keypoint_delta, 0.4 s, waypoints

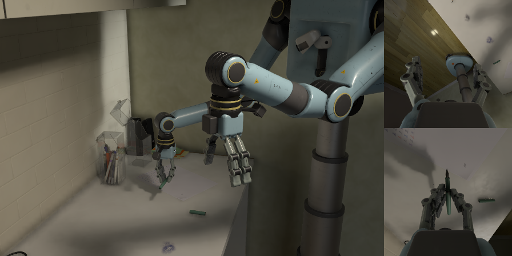R -99 675 1432, 0 100 0, 97 0 -26, 11. L 69 372 818, 0 100 0, -49 0 87, 104. Camera 755, 0 31 95, 100 0 0

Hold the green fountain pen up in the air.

R521479403542494434521490455 L488579546503471522444514589
